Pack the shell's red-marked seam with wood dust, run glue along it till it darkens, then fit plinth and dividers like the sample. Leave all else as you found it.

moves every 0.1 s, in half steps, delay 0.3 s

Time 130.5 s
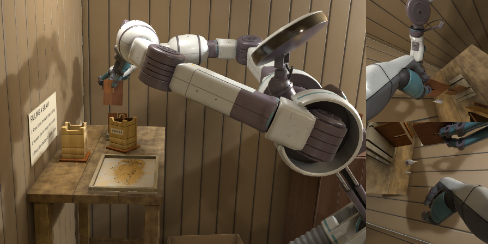C516 R418604763442564550435500424020t522538653i530578655m506578654e577557762 L430588701463592491520499402000t521452653i531434655m507433654e485549572

L455480397496464507500e508458438
L455486397496464507500e507468442
L454494395494464507500e506476446
L454504395494464507500e502490447
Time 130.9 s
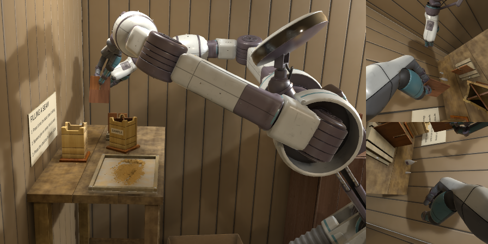C516 R418604763442564550435500424020t522538653i530578655m506578654e577557762 L421582678462590480545499411000t521452653i531434655m507433654e486539557

L454512399497466505500e491514448
L462528417497472505500
L472542441497480503500
L487542472498490501500t505467485i498523489
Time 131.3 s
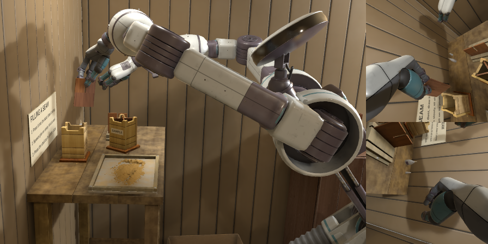C516 R418604763442564550435500424020t522538653i530578655m506578654e577557762 L410583652465588467569500428000t521452653i531434655m507433654e486538545

L496530493498496501500
L501516502
hold
hold
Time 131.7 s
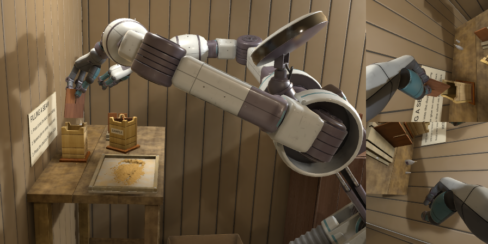C516 R418604763442564550435500424020t522538653i530578655m506578654e577557762 L407590646467587463574500433000t521452653i530434655m507433654e484541541

R507502481498494491500
R513506460494486482500
R519508435489476470500
R526512416486470461500
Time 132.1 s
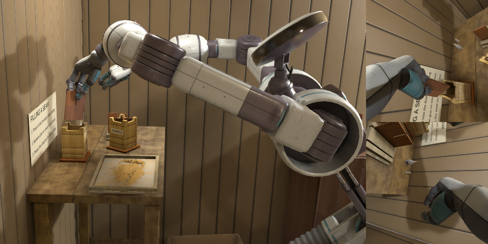C516 R419604760443567547437502422020t522538653i530578655m506578654e577557762 L408590647466587463574500433000t521452653i530434655m507433654e484541541

R529512406484466459500
R527512406484464459500
R525514405483464456500
R525516405483466456500
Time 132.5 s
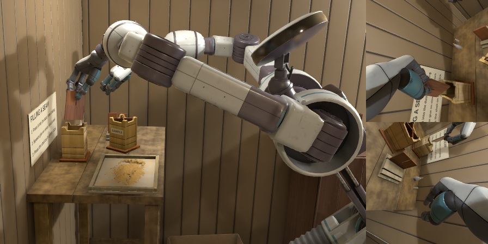C516 R424607744453582531454507412020t522538653i530578655m506578654e570554760 L408590647466587463574500433000t521452653i530434655m507433654e484541541

R525518405485466457500
R525518407484466459500
R523514415486468461500
R520514427488474466500
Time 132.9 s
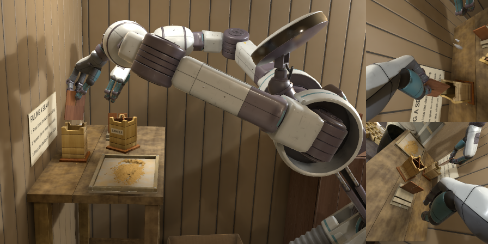C516 R432611721478597510484506401020t522538653i530578655m506578654e556549754 L408590647466587463574500433000t521452653i530434655m507433654e484541541

R514510448492482475500e448508476
R508508469493490486500e468516489
R503504488496496493500e485512496
hold
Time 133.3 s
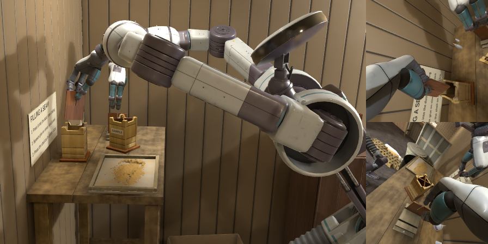C516 R436613707497600501501501400020t522538653i530578655m506578654e542548747 L407591646466587463574500433000t521452653i530434655m507433654e484541541

hold
hold
R500524500t500502500i500498500m500499500
R498546499502500499500t500505500i500494500m500496500
R498550499
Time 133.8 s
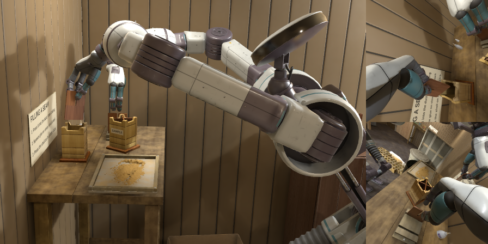C516 R437613706500600499503499400020t522538653i530578655m506578654e541549746 L408590647466587463574500432000t521452653i530434655m507433654e484541541

R499536498t500505500i500494500m500496500
R500518500t500504500i500494500m500496500
R500504500t500504500i500494500m500496500
Rt499504500i500494500m500496500
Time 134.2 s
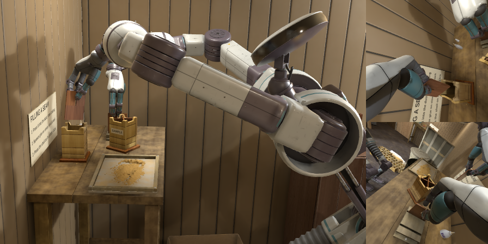C516 R437622706501600500503500400011t522542653i530573655m506575654e539552746 L407591647466587463574500432000t521452653i530434655m507433654e484541541

Rt499504500i500495499m500495500
Rt500499500i500499499
Rm500495500
Rt501509497i500493498m500499499
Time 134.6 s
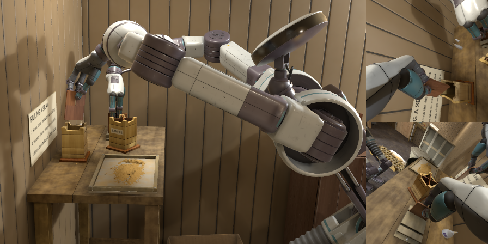C516 R437623706501600500503500400003t521546654i530568655m506570654e539552747 L408590647466587463574500433000t521452653i530434655m507433654e484541541

Rt502523492i499485495m500496497
Rt504534486i499478491m501493495
Rt504535484i499476489m501491495
L500502500
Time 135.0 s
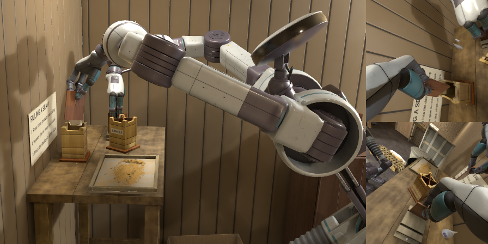C516 R437623706501600500503500400000t522546653i530566655m506567654e539552747 L408590647466587463574500433000t521452653i530434655m507433654e484541541

L497508497505502505500
L495516495508502508500
Rt505533485 L497518495505502505500
R500500500 L499514498
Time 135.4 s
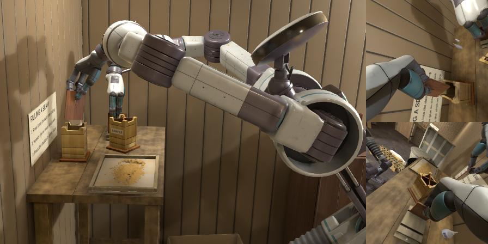C516 R437623706501600500503500400000t521548653i529566655m507567653e539552747 L407591647465587464573502432000t521452653i530434655m507433654e484542540

L501512502
L505510505
L506506508e503492505
L506504508e503494505
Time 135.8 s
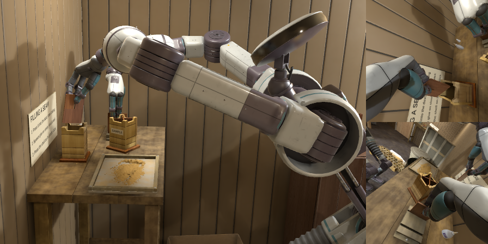C516 R437623705501600500503500400000t521548653i529566655m507567653e539552747 L407594646462586466573505432000t521452653i530434655m507433654e483544537

L507502506502500501500
L505504503502500499500
L497500497505500495500
L492502492511500490500
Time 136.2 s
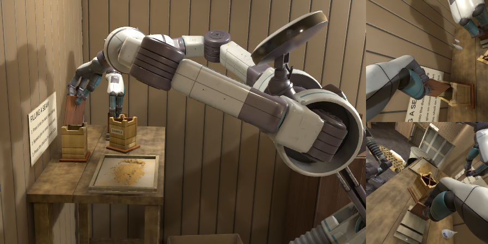C516 R437623706501600500503500400000t521548653i529566655m507567653e539552747 L408596648462587467573505432000t521452653i530434655m507433654e483544538

L489502489513500489500
L489504489511500489500
L489506489511500490500
Ri500475488 L490506491508500492500
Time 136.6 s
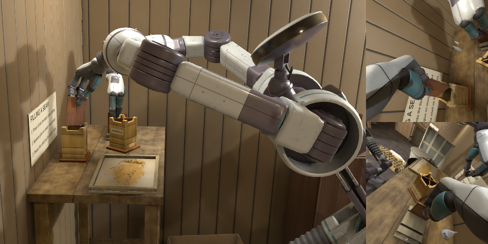C516 R437623706501600500503500400000t521548653i529566655m507567653e539552747 L408596647466590472573506432000t521452653i530434655m507433654e483546535

L495504495505500495500
hold
hold
hold
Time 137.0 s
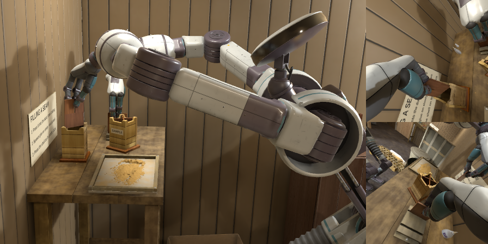C516 R437623706501600500503500400000t521548653i529565655m507567653e539552747 L406597645473594478573506432000t521452653i530434655m507433654e482550532

L500510500t506467485m500508496
L500522500
L498534499e496510501
L498540499e496510499
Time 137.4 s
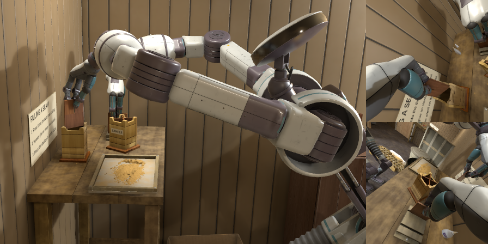C516 R437623706501600500503500400000t521548653i529565655m507567653e539552747 L406598645473594479573506432000t521452653i530434655m507433654e481550531

L500546500e494516500
L501548498
L499544498
L498538499
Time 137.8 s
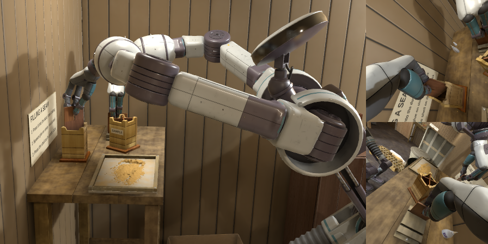C516 R437623706501600500503500400000t521548653i529565655m507567653e539552747 L406606645473594478573506432000t521452653i530434655m506433654e481553531

L500530500
L500522500
L500514500
Rm500492496 L500512500
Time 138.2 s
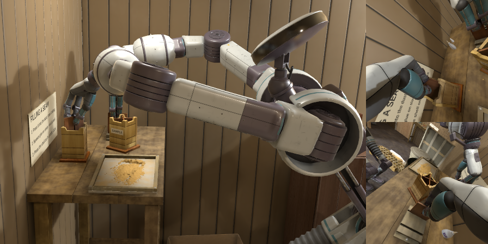C516 R437623706501600500503500400000t521548653i529565655m507567653e539552747 L406615645473594479573506432000t521452653i530434655m506433654e479557530

hold
hold
hold
R500488500 Lt503483494i500512495m500504498
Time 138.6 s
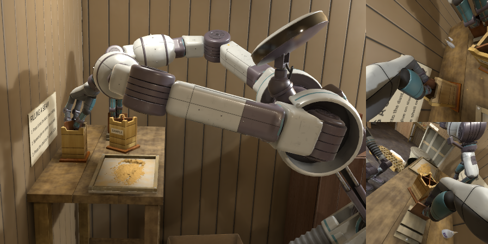C516 R437623706501600500503500400000t521548653i529565655m506567653e539552747 L406617645473594479573506432000t521452653i530434655m506433654e479559530

R502474501 L499498502t501500500i500501500m500501500
R502454501 Lt500501500i500499500m500499500
R506438500499500504500 L502496501
R524418496490502514500 Lt500500499i500499499m500499499
R547406494481504526500 L502496501m500499500
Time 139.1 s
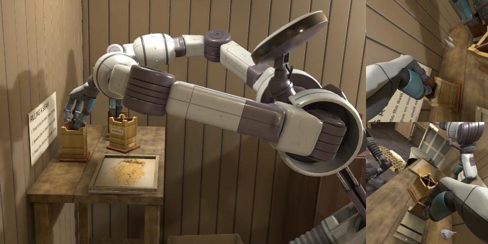C516 R437619706501600500503500400000t521548653i529565655m506567653e540550746 L406617645473594479573506432000t522453653i530433655m506432654e479559530

R566404495473506538500 L504488501t500504500i500495500m500495500e504486501
R576410493469508546500 L502478501t500509500i499489500m500491500
R579420490467510547500 L502460501501500498500i500490500m500492500
R578428488465510547500i499474487 L503444503502500494500t500505500i500494500
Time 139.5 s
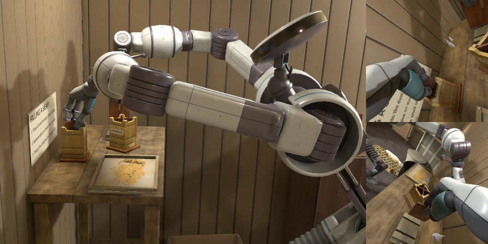C516 R443601704487599491501491400000t521548653i529565655m506567654e558553756 L406617645473594479573506432003t521455653i530432654m506431654e479557530

R576436487465508547500 L514424510505496483500
R577444490467508547500 L530412520508494469500e507470527
R577452490465508547500 L544406530513492458500e507470537
R578460488464508548500 L549412534517490451500e503482542
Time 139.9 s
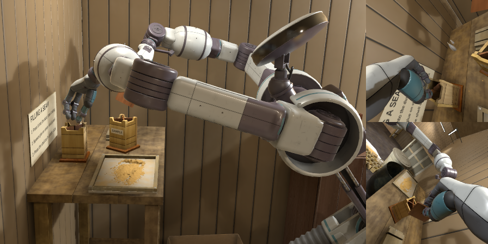C516 R459582700449581470502466406000t521548653i530565655m506567654e587575767 L407604646479596480574503433021t521463653i530421654m506422654e480553532

R574470487464508548500 L551420534518490447500e499492549
R571478484464508548500 L549428534516490446500e502498548
R571484484465508547500 L549434532516490446500e500504548
R571492484467510547500 L551442532516488446500e498508545
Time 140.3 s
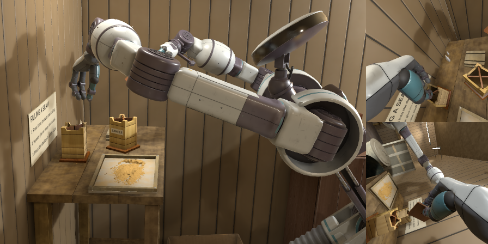C516 R473572698426553459510448415000t521548653i530565655m506567654e607605767 L417587652508599490577487437021t521463653i530421654m506422654e481549540

R569498483467510545500 L549452532516488448500e498512539
R562502483468508543500 L548458531515490450500e498518532
R547504486476504535500t505532486m500493497 L548466531517490451500e494524523
R530502489483504524500e480612428 L550472530518488449500
